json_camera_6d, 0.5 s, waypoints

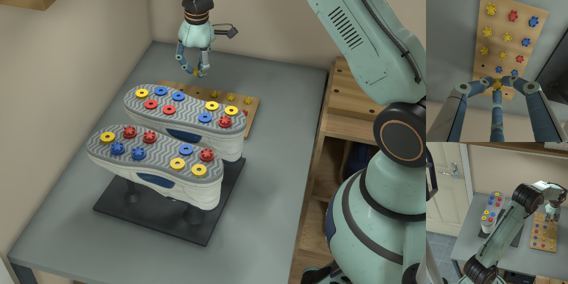R -42 -196 1297, -1 71 70, -55 58 -60, 17, tips 0 -15 147, 15 9 147, -15 9 147. Base. Camera 895, 1 -72 -70
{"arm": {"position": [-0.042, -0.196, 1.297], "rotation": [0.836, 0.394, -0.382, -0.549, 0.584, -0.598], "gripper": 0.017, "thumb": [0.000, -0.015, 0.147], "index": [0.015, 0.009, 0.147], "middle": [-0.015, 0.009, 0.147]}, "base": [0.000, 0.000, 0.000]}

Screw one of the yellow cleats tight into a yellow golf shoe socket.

{"arm": {"position": [-0.035, -0.155, 1.096], "rotation": [1.000, 0.001, 0.022, 0.015, 0.700, -0.714], "gripper": 0.002, "thumb": [0.000, -0.010, 0.145], "index": [0.011, 0.007, 0.145], "middle": [-0.010, 0.006, 0.144]}, "base": [0.000, 0.000, 0.000]}
